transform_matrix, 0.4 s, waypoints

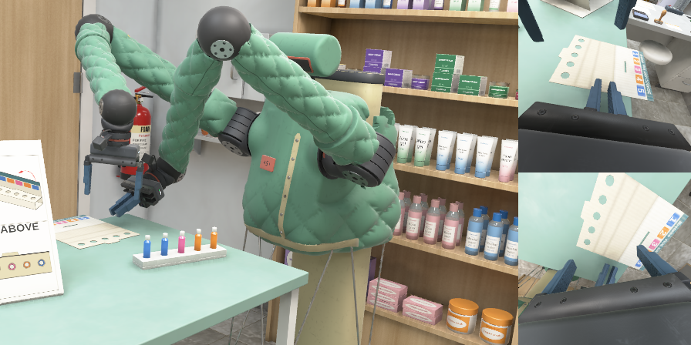R 645 -95 102, 2 -3 -100, 72 -70 3, 110. L 597 -146 36, 88 13 -45, 14 -99 0, 13. Camera 1449 1197 467, -70 -69 -19, -71 70 8
right matrix: 0.698 0.715 0.016 0.645 0.716 -0.698 -0.033 -0.095 -0.012 0.035 -0.999 0.102; gripper: 0.110
left matrix: 0.451 0.140 0.881 0.597 0.059 -0.990 0.127 -0.146 0.890 -0.005 -0.455 0.036; gripper: 0.013

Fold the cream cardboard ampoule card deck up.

right matrix: 0.972 0.235 0.009 0.640 0.236 -0.971 -0.040 -0.082 -0.001 0.041 -0.999 0.059
left matrix: 0.452 0.140 0.881 0.597 0.060 -0.990 0.127 -0.146 0.890 -0.004 -0.455 0.037
